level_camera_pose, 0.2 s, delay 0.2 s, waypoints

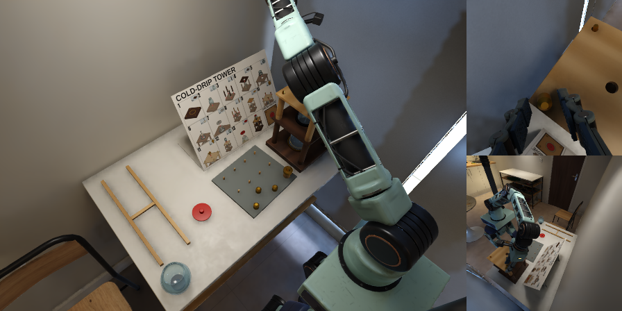R 257 613 836, 49 87 1, 1 0 -100, 40. Base. Camera 914, 1 80 60, 100 -1 0
R564653459549587501501500400040 B500500500

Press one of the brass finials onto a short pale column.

R565655459548588500501500400040
